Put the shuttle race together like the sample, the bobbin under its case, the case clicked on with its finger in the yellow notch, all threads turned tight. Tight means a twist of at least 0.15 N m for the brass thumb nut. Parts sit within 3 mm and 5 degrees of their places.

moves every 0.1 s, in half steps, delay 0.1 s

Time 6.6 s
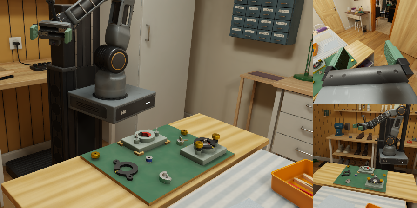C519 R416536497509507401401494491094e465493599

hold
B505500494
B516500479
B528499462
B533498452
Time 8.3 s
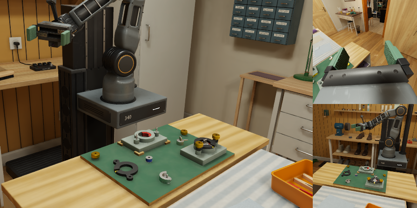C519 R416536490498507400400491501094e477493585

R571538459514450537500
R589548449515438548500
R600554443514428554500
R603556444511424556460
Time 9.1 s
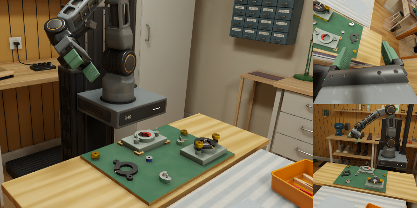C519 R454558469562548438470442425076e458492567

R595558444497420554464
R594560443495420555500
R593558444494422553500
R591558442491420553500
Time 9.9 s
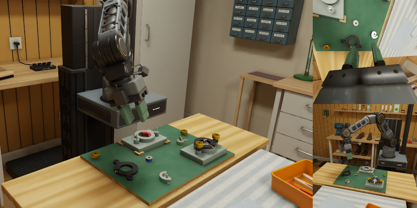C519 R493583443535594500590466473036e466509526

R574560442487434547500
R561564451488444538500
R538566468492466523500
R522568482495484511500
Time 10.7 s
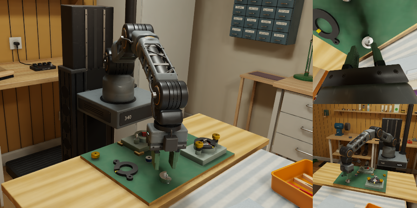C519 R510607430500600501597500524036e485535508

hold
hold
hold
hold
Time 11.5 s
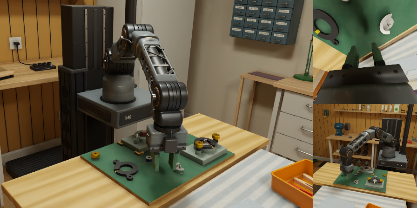C519 R510607430500600500597500523036e485536508

R528482532500498500500
R540496550500496500500
R540512550500494500500
R532524538
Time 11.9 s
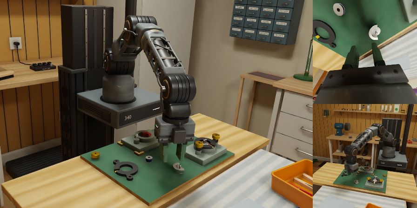C519 R517604438500600500597500526036e487529512

R518522522500498500500
R506512508
R501504502
hold
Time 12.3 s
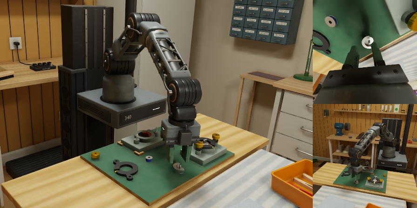C519 R520608442500600500596500527036e489527514

hold
hold
R503508505
R504516509
R503524508
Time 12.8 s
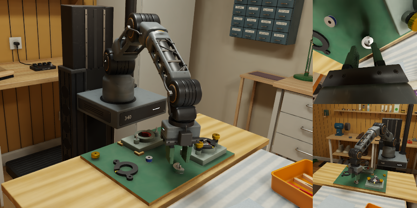C519 R520609442500600500596500527036e489527514

R501524502
R500522500
R500514500
R500506500
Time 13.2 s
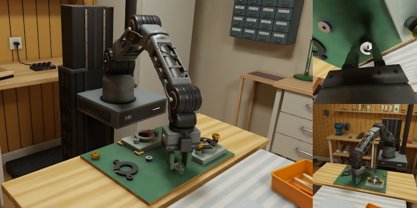C519 R521614443500600500596500527036e490529514

hold
hold
R500500500500498500485
hold
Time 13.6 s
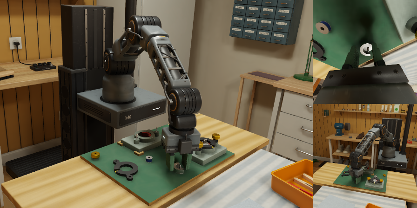C519 R521615443500600500596500527036e490529513

R500500500500500500500
hold
hold
hold
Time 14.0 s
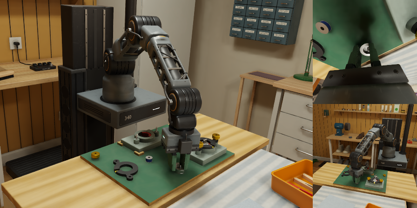C519 R521615443500600500596500527024e490529513

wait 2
R500496500
R498490501
R493476507500496500500
R485462520500492500500
R467454546500482500500
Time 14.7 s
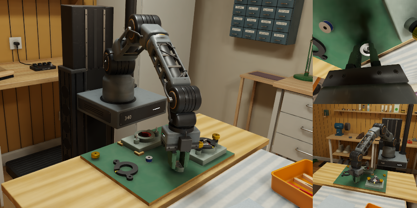C519 R520612444500600500596500529024e490527514

R446450573500472500500
R431456593500464500500
R424464603501460502500
R422478605501458502500
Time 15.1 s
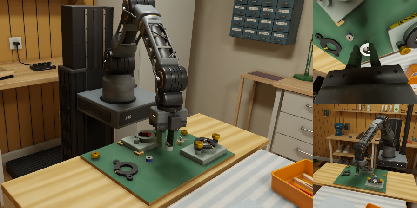C519 R510602458500600499589500546024e483511527

R428492598503460500500
R446510573503472500500
R468520545501482502500
R483518522
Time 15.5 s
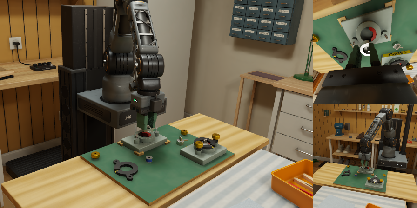C519 R496600478500600500573500568024e474500542

R495510506
R498506501
hold
hold
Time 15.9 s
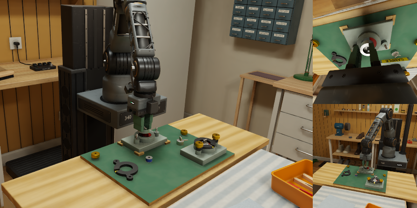C519 R494603481499600500571501571024e474499542

hold
R503504500500498500500
R506510501499496498500
R506514501
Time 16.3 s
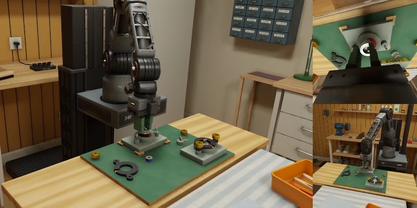C519 R494604481499600500570501571024e474499542

R501516502
R500516500
R499516498
R500512500
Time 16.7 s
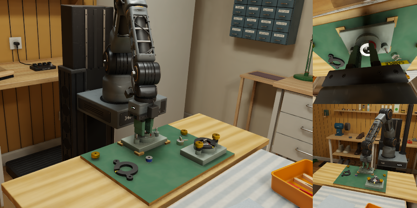C519 R494607481500600500569501572024e475500540

R500506500
R500502500
hold
hold
R500500500500500500508
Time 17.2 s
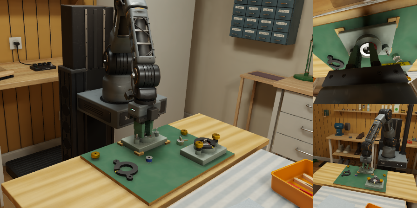C519 R494609481500600500569501572024e475501539

hold
hold
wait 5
R500498500
R500492500
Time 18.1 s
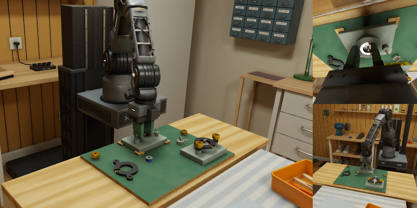C519 R494609481500600500569501572032e475501539

R500476500
R500462497
R502454489
R506458474500502500500
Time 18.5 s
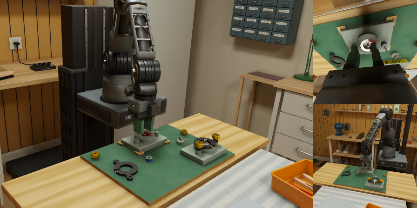C519 R494604481500600499569501572032e474499542

R514480444500504500500
R520506417502504499500
R521534406502504499500
R522552413500504500500
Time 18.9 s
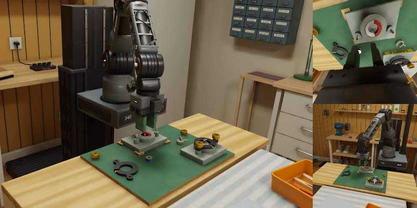C519 R497599469500600500571500570032e476503536

R515556435500504500500
R509548461
R503530483497502500500
R501516494
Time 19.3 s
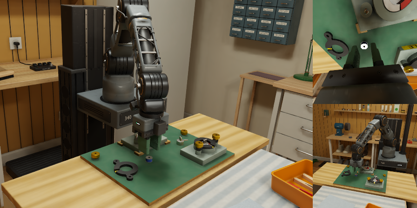C519 R500610455500600501573499569032e479514522

hold
hold
hold
R502506499
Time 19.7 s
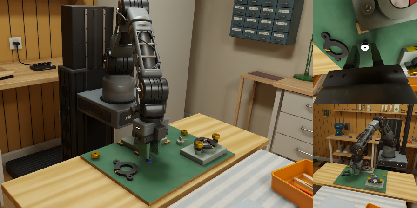C519 R500612455500600500573500568032e480515521

R502514499
R500516500
R500512500
hold
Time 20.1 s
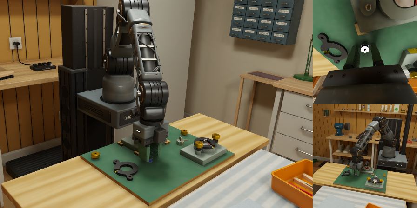C519 R500615454500600500573500568032e480516521

hold
R501500502500500500486
hold
R500500500
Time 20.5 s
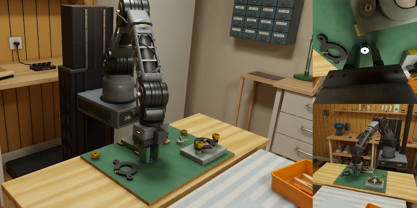C519 R500615454500600500573500568032e480516520

hold
hold
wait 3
R500498500
R500492503
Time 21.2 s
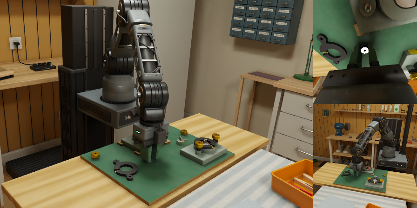C519 R500615454500600500573500568019e480516520

R499478508
R497464520
R491452543500498500500
R489448567500496500500
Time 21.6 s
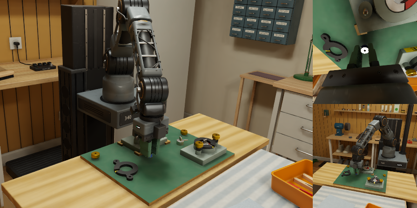C519 R500611457500600500573500568019e479513523

R486456586500496500500
R485472592500496500500
R487492581502496499500
R490510561
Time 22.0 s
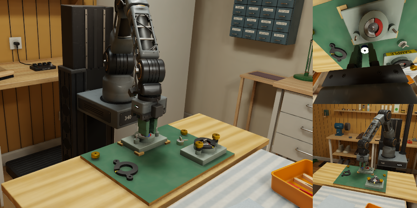C519 R497602473500600499571500570019e476502538

R496514535
R499508516501498502500
R499504506
hold
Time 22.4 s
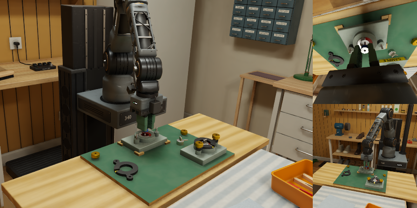C519 R496604482501600500570500571019e474499543

hold
hold
R502504499
R502508499
R500512500
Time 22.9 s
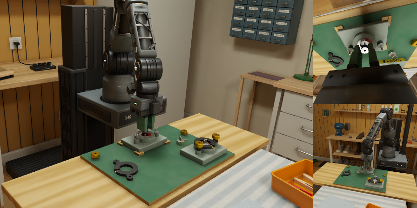C519 R496604482500600500570500572019e475499543

R500514500
R500516500
R500514500
R500510500
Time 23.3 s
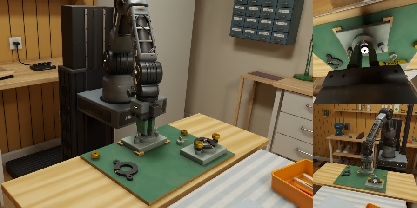C519 R496607482500600500570500572019e475500541

R500506500
hold
hold
hold
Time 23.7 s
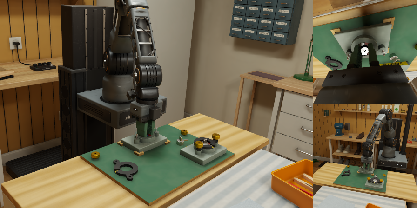C519 R496609482500600500570500572019e476501540

R499500498500500500508
hold
R500500500
hold
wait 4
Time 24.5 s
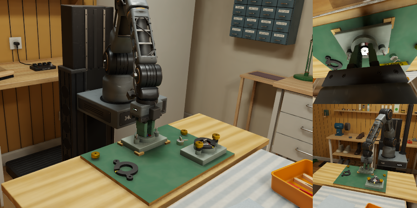C519 R496609482500600500570500572019e476501540

hold
hold
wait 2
R500496500
R500490500
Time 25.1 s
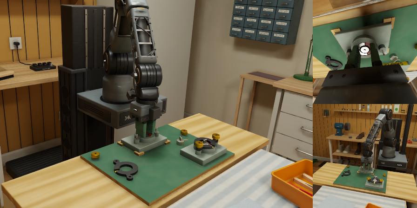C519 R496609482500600500570500572027e476501540

R500476500
R500464497500500500540
R496456488500502500540
R491456470500506500540
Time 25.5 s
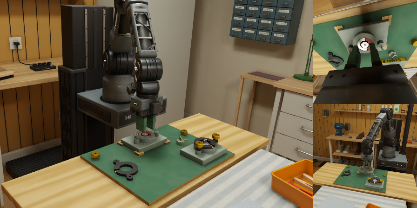C519 R496603482500600500570500571027e475499543

R482472437500512500540
R475490407500516500540
R471514388500520500540
R470530382500522500536
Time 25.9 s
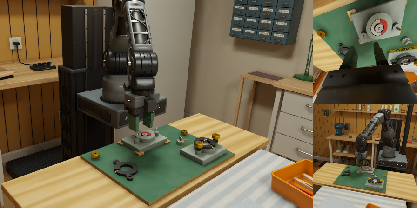C519 R492598467500600500576500565049e473501538

R470544386500522500500
R475552400500518500500
R480552428498514501500
R489546457498508501500
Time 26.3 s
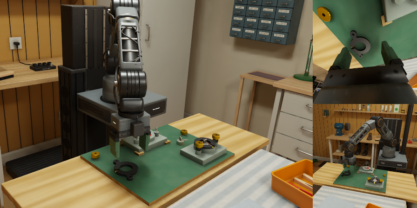C519 R486607444501600501585499553080e473516519

R495530479
R500514493
R500504500
hold
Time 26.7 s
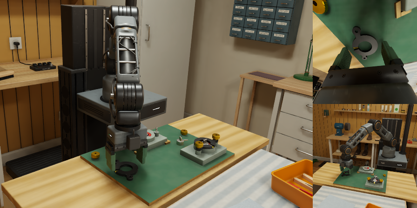C519 R484613440500600500586500551080e473522513

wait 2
R500508500
R502518499
R502520499
R500516500
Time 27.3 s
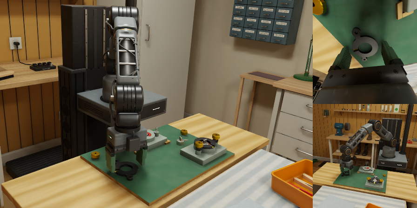C519 R484615440500600500586500551080e473523513

hold
hold
R500500500500500500483
hold
